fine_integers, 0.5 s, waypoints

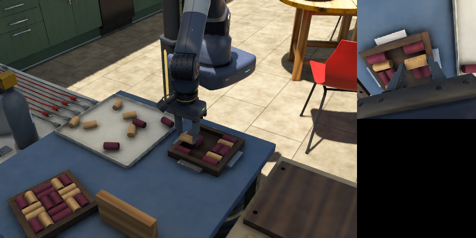R 373 -414 69, 1 1 -100, -96 -28 -2, 47. Base. Camera 1018 -954 692, -65 51 -56, 63 77 -3
37327,-41426,6925,-24976,18771,-60,4704,0,0,0

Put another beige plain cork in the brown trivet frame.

37356,-41407,5133,-24979,18776,-61,4215,0,1,1
